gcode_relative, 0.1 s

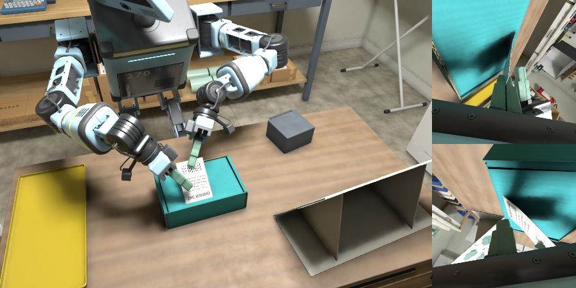R 739 -37 128, 38 58 -72, -89 2 -46, 0. L 673 -4 134, 67 -52 -53, 61 -1 79, 0. Base. Camera 1305 -169 815, -68 26 -68, 34 94 1

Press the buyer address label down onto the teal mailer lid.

T1 G91 G1 X-0.5 Y5.7 Z-8.2
T2 G91 G1 X-3.8 Y0.1 Z-8.6 A0.0 B0.0 C0.0 S0.0
